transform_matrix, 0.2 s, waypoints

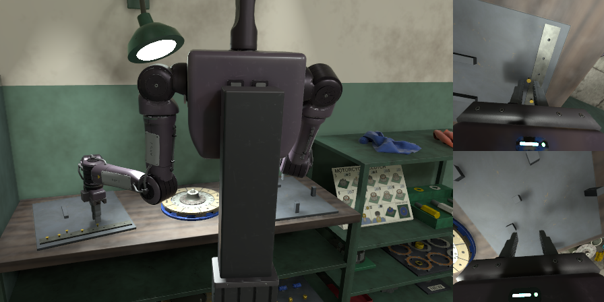R 537 -235 127, 0 0 -100, -14 -99 0, 45. L 330 486 53, 0 0 -100, -85 -52 0, 19. Base. Camera -927 139 689, 95 -10 -29, -9 -100 3
right matrix: 0.990 -0.140 -0.002 0.537 -0.140 -0.990 -0.003 -0.235 -0.001 0.003 -1.000 0.127; gripper: 0.045
left matrix: 0.520 -0.854 0.002 0.330 -0.854 -0.520 0.003 0.486 -0.002 -0.003 -1.000 0.053; gripper: 0.019
base: 0.000 0.000 0.000

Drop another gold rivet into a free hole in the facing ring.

right matrix: 0.990 -0.140 -0.002 0.537 -0.140 -0.990 -0.002 -0.235 -0.001 0.002 -1.000 0.127
left matrix: 0.519 -0.855 0.002 0.331 -0.855 -0.519 0.003 0.485 -0.002 -0.003 -1.000 0.053
